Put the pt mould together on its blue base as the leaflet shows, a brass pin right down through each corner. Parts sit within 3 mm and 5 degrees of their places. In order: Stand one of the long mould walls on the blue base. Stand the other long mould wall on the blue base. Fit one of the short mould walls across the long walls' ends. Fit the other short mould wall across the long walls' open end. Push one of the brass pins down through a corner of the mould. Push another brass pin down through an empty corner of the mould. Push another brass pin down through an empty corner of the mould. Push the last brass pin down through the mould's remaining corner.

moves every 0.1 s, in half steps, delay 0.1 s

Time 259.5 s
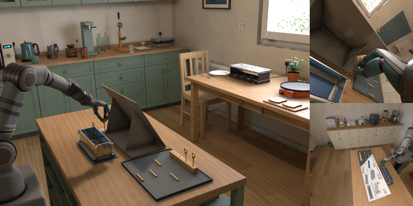C519 R434635603516599501593485533001t513531605i518543605m503546605e384563520

R380492608500508506500
R381494611500508506500
R385494612499508504500
R392502604499506504500
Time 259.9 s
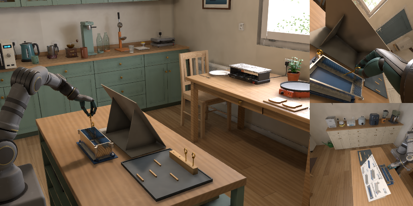C519 R416633619513599500595487528001t513531605i518543605m503546605e384571533

R404512594499506504500
R429522568
R456528544
R479522521
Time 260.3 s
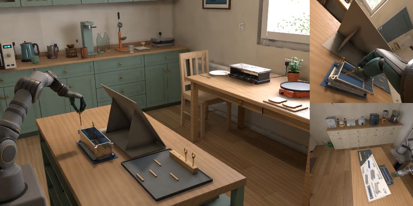C519 R400635634511599498596490525001t513531605i518543605m503546605e377583548

hold
R497504503
R500500500
hold
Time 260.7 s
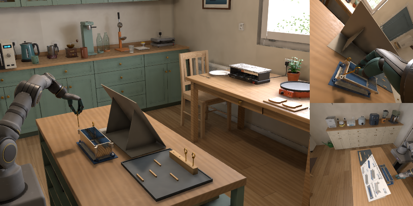C519 R397638637511599498596490525001t513531605i518543605m503546605e375587551

hold
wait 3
R501500499497500500500
R501504499494500500500
R501506499493500499500
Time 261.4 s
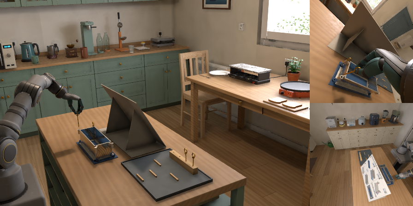C519 R397638637511599498596490525001t513531605i518543605m503546605e375587551

R501508499491500498500
hold
R501502499496500499500
Rt500506498m500499500
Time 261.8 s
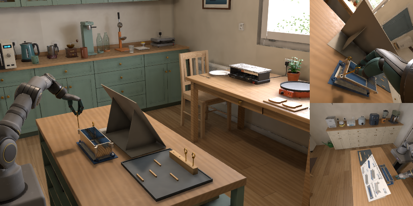C519 R397639637512599494596490525001t513531605i518543605m503546605e374589552

hold
hold
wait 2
R501500499500496500500
R501500499499494501500
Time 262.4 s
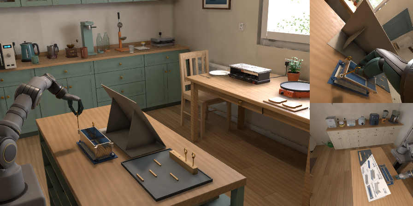C519 R397639637512599494596490526001t512531604i518543605m503547605e374590552

R501504499
R501510499
R501518499500498500500
R501528499
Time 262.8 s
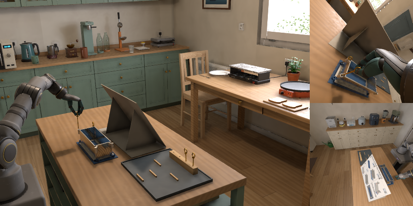C519 R397640637511599493596491528001t512531604i518543605m503547605e375589552

R501540499
R503554497
R501562499
R501564499
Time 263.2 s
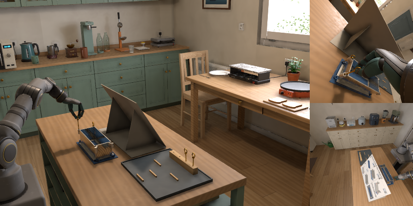C519 R397645637512599493595491528001t512531604i518543605m503547605e375590553

R501558499
R500550497
R500536497e507516507
R501524499
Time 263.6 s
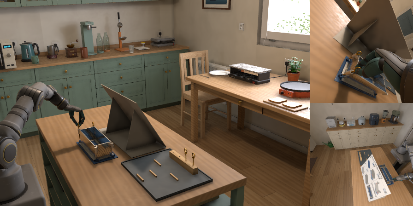C519 R397654637512599493595491528001t512531604i518543605m503547605e375593554

hold
hold
R501502499
hold
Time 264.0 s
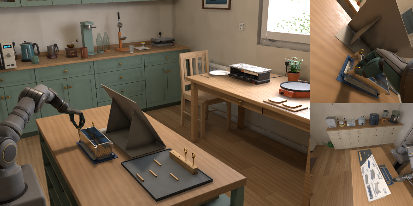C519 R397657637512599493595491528001t512531604i518543605m503547605e376594554

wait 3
Rt501503499i500498499
Rt500499500i500499500m500499500
Ri500501500m500501500
Rt500499500i500502500m500502500
Rt500498500i500503500m500503500
Rt500497500i500503500m500504500
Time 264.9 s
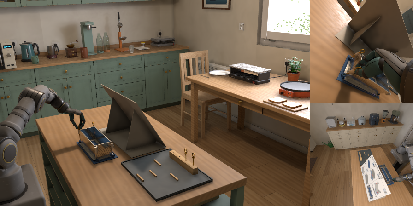C519 R397658637512599493595491528004t512529604i518545605m503548605e376594554

Rt500492500i500511500m500508500
Rt501487500i500515500m500512500
Rt501491500i500513500
hold
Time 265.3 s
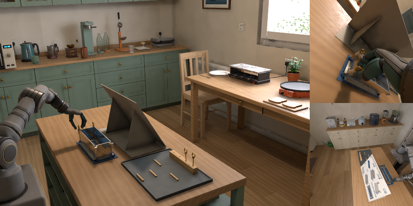C519 R397658637512599493595491528024t512520605i518557605m503558605e376594554

hold
Rt500499500
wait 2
R501490499
R503474497
R515456484
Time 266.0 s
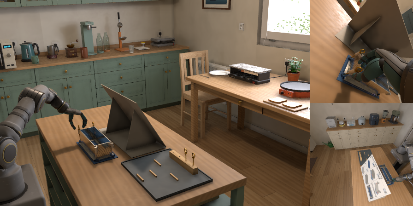C519 R397658637512599493595491528032t513517604i518561605m503561605e376594554

R540444461499498499500
R569450431496496496500
R595464405493496496500
R611480390491496495500
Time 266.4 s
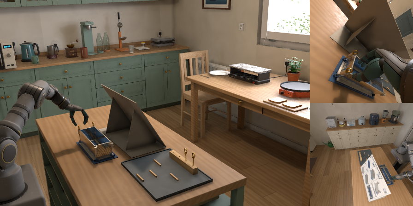C519 R401651633512599493595490529032t513517604i518561605m503561605e379587550

R619490384491496495500
R623496382491494495500
R626498382491494495500e532446419
R629500385491494495500e529456425
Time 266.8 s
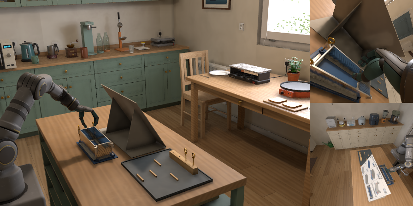C519 R418648617516598489594489532032t513517604i518561605m503561605e385575538

R632500387493494493500
R634500391493494493500
R637500394493494493500
R638500398493494493500
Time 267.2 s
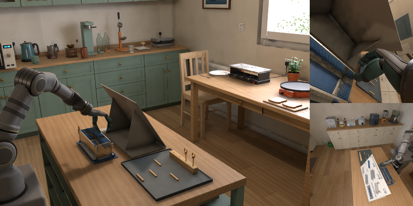C519 R438648600519597486592487536032t513517604i518561605m503561605e389569526

R641500401493494493500
R645498406493494493500
R648498412493496493500
R651500417493494493500
